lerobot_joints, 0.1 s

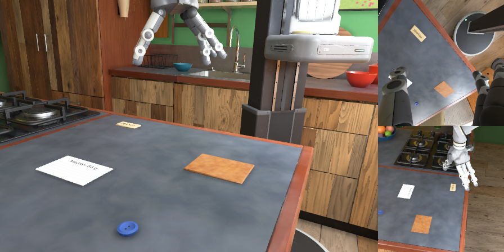R joints 41 29 -50 113 12 60 149, 133 -481 205, 0 0 -100, 0 100 0, 152, tips 0 -93 176, 30 122 160, 0 90 178, -30 122 160. Torso joints 910. Camera 846 -669 248, -91 30 -29, 30 95 3
{"j1.pos": 40.5, "j2.pos": 29.1, "j3.pos": -49.7, "j4.pos": 112.7, "j5.pos": 12.5, "j6.pos": 59.7, "j7.pos": 148.8, "grip.pos": 100, "thumb_x.pos": 0.0, "thumb_y.pos": -92.9, "thumb_z.pos": 175.8, "index_x.pos": 30.3, "index_y.pos": 121.8, "index_z.pos": 159.5, "middle_x.pos": 0.0, "middle_y.pos": 90.1, "middle_z.pos": 178.2, "ring_x.pos": -30.3, "ring_y.pos": 121.8, "ring_z.pos": 159.5, "t1.pos": 910.4}

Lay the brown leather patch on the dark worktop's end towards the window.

{"j1.pos": 40.5, "j2.pos": 29.1, "j3.pos": -49.7, "j4.pos": 112.7, "j5.pos": 12.5, "j6.pos": 59.7, "j7.pos": 148.8, "grip.pos": 100, "thumb_x.pos": 0.0, "thumb_y.pos": -92.3, "thumb_z.pos": 176.1, "index_x.pos": 30.3, "index_y.pos": 124.8, "index_z.pos": 157.3, "middle_x.pos": 0.0, "middle_y.pos": 89.1, "middle_z.pos": 178.2, "ring_x.pos": -30.3, "ring_y.pos": 124.8, "ring_z.pos": 157.3, "t1.pos": 910.4}
